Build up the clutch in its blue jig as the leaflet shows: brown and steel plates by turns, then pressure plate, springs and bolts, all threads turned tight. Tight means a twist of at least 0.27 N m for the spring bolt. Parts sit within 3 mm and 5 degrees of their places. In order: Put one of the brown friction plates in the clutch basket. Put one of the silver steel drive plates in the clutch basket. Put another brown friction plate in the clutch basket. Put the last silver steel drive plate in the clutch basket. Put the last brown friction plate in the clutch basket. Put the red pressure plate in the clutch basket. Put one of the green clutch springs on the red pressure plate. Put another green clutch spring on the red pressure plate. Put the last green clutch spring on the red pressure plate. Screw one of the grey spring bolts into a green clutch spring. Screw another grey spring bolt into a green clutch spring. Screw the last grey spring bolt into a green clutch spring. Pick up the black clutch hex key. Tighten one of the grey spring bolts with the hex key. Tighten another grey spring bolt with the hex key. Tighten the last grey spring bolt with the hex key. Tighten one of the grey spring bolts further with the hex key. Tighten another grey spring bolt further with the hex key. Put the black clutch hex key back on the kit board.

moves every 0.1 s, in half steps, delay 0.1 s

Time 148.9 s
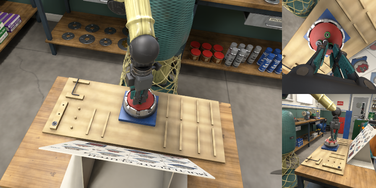C551 R510655375500600500546500411017e486535475

R507500495502388498500
R508500497502388500500
R508500497500388500500e413534470
R510500499500388500500e413538470
R508502501502388498500e419542471
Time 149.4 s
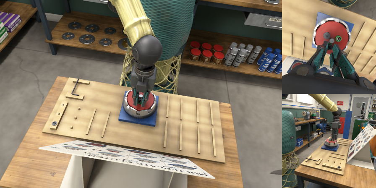C551 R512655374499600500600501496017e462542467

R508502503502390498500e425544473
R509500505502390500500e429546474
R507500507502388500500e435548473
R507502507502388500500e440550474
R505500507500388500500e442550476
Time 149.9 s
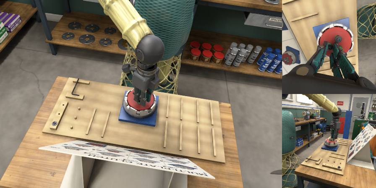C551 R514655375500600500554500584017e442554460

R503500508502388498500
R501500508502388498500
R499502508502388500500e453550481
R497502508500388500500e455552480
R497502507500406500500e463544485
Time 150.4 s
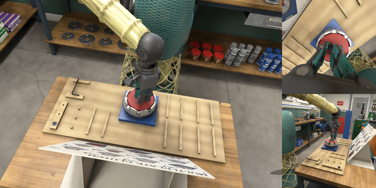C551 R514655377500600500454500589017e428567454

R499502504500448500500
hold
R502498500
hold
hold
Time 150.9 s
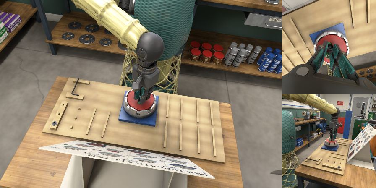C551 R514655378500600500427500569017e423573452

R502500500502500500483
hold
R500500500500500500500
hold
R500500500500504500500
